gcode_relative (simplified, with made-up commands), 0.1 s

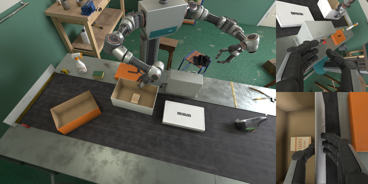R 485 -368 173, -21 -50 -84, -83 55 -11, 0, tips 0 -9 144, 23 5 145, 0 6 146, -23 7 146. L 571 252 316, -7 -84 -54, -79 -28 54, 19, tips 0 19 145, 23 -18 147, 0 -18 147, -23 -18 147. Base. Camera 1085 -609 1038, -52 20 -83, 36 93 0

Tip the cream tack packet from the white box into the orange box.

T1 G91 G1 X-0.1 Y-0.1 Z1.2
T2 G91 G1 X0.0 Y0.0 Z0.0 A0.0 B0.0 C0.0 S19.5
